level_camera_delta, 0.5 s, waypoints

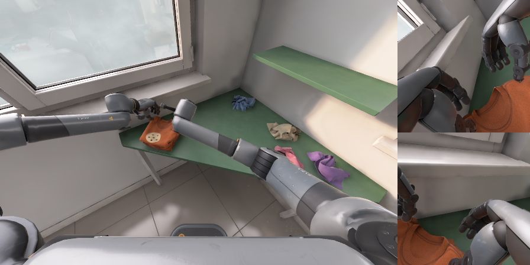R -125 516 527, -42 91 9, 20 0 98, 44, tips 17 16 123, 26 77 125, 6 77 125, -15 77 121. L -240 492 525, 5 98 18, -41 19 -89, 25, tips 17 -26 123, 25 -68 124, 6 -68 124, -14 -68 121. Base. Head 0 50. Camera 1407, 0 77 64, 100 0 0

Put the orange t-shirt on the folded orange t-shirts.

R506487510502500498501t500499501i500500500m500500500r500500500 L505480498503501500499t500500500i500500500m500500500r500500500 B500500500
